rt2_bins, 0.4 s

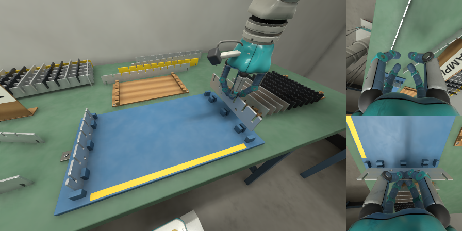R 345 -280 87, 8 -3 -100, 66 -75 8, 3, tips 0 -8 122, 8 0 122, 0 8 122, -8 0 122. L 382 371 165, 0 0 -100, 39 92 0, 27, tips 0 20 123, 20 0 123, 0 -20 123, -20 0 123. Base. Head -22 44. Camera 152 -31 270, 66 -27 -69, -38 -92 0

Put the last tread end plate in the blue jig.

0 128 128 120 129 128 128 255 128 128 128 128 128 128 128 128 128 128 128 128 128 128 128 128 128 128 201 128 128 128 128 128 128 128 128 128 128 128 128 128 128 128 128 128
